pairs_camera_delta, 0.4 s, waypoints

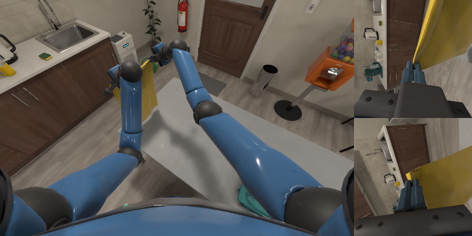R -137 -321 776, -64 -12 76, 43 76 48, 4. L -291 -167 669, -60 -4 80, 50 77 41, 4. Base. Head 0 56. Camera 1740, 0 -56 -83

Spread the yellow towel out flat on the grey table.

R: position x=-24 y=-3 z=+7 rotation rx=+0.7 ry=-3.1 rz=-4.0 grip=-3 | L: position x=-8 y=+7 z=+1 rotation rx=+0.0 ry=-2.8 rz=-4.1 grip=-3 | base forward=+0 left=+0 turn_left=+0.0 | head pan=-0.1 tilt=+0.1
